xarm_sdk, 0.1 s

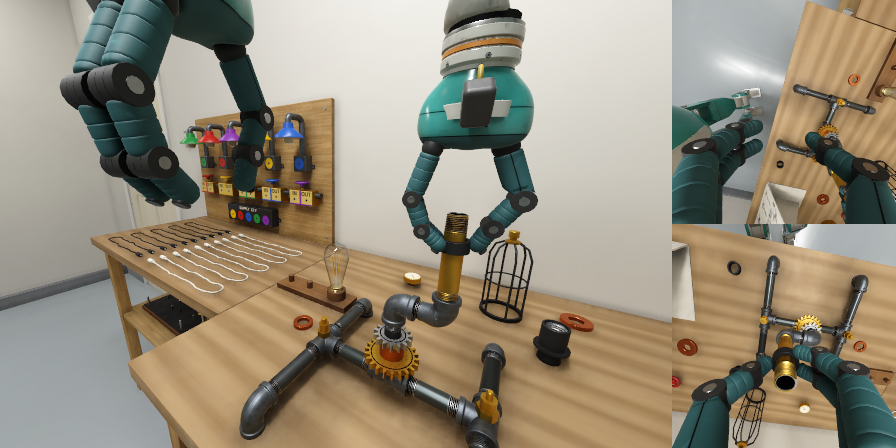R 470 -35 236, 5 -1 -100, 13 99 0, 21, tips 0 -20 145, 12 17 146, -12 19 146. L 351 151 302, 0 0 -100, 99 -13 0, 46, tips 0 32 145, 12 -31 146, -12 -31 146. Base. Head 14 15. Camera 199 23 314, 94 24 -25, 25 -97 0
right.set_servo_cartesian([469.8, -35.3, 236.3, -179.7, 3.1, 172.6])
right.set_gripper_position(144)
right.move_thumb(0.0, -20.2, 145.0)
right.move_index(11.5, 17.2, 146.1)
right.move_middle(-11.5, 19.4, 146.3)
left.set_servo_cartesian([350.8, 151.4, 302.1, 179.7, 0.2, 82.4])
left.set_gripper_position(308)
left.move_thumb(0.0, 31.9, 145.4)
left.move_index(11.5, -30.8, 146.4)
left.move_middle(-11.5, -31.0, 146.2)
base.move(0.0, 0.0, 0.0)
head.move(14.3, 14.6)

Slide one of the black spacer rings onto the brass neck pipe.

right.set_servo_cartesian([469.5, -35.2, 205.3, -180.1, 1.4, 172.6])
right.set_gripper_position(42)
right.move_thumb(0.0, -5.3, 139.2)
right.move_index(11.5, 6.5, 142.3)
right.move_middle(-11.5, 5.6, 141.5)
left.set_servo_cartesian([350.7, 151.4, 302.3, 179.7, 0.2, 82.4])
left.set_gripper_position(312)
left.move_thumb(0.0, 32.6, 145.3)
left.move_index(11.5, -30.8, 146.2)
left.move_middle(-11.5, -31.1, 146.1)
base.move(0.1, 0.2, 0.0)
